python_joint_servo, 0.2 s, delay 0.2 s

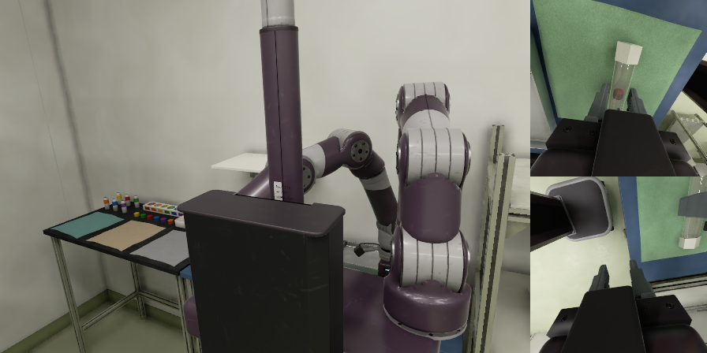R joints -14 10 43 128 -4 -2 -72, 262 -138 914, 1 1 -100, 100 -1 1, 39. L joints -35 57 8 89 0 25 -55, 419 -66 852, 0 0 -100, -100 0 0, 36. Torso joints 763. Base. Camera -503 -240 1480, 82 51 -27, 51 -86 -6
right.servo_j([-0.246, 0.180, 0.755, 2.229, -0.063, -0.033, -1.252])
right.gripper.move(0.039)
left.servo_j([-0.617, 0.999, 0.145, 1.558, 0.008, 0.438, -0.957])
left.gripper.move(0.036)
torso.move(0.763)
base.move(0.000, 0.000, 0.000)

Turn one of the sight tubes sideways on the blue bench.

right.servo_j([-0.246, 0.179, 0.756, 2.230, -0.063, -0.032, -1.253])
left.servo_j([-0.617, 1.023, 0.150, 1.542, 0.008, 0.425, -0.957])
left.gripper.move(0.033)
